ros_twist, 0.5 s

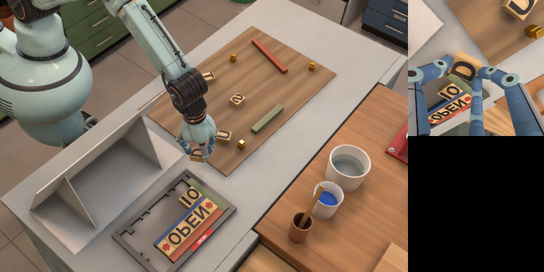R -48 -664 84, 6 -16 -98, 32 -93 17, 30, tips 0 -47 147, 9 6 147, -8 6 148. Base. Camera -647 -1108 1116, 49 37 -79, 61 -80 1

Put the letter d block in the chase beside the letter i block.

twist: {linear: {x: -0.250, y: -0.069, z: -0.009}, angular: {x: -0.08, y: -0.01, z: -0.72}}
gripper: {position: 0.015}
thumb: {thumb_x: 0.000, thumb_y: 0.000, thumb_z: 0.000}
index: {index_x: 0.000, index_y: 0.000, index_z: 0.000}
middle: {middle_x: 0.000, middle_y: 0.000, middle_z: 0.000}
cmd_vel: {linear: {x: 0.000, y: 0.000}, angular: {z: 0.000}}
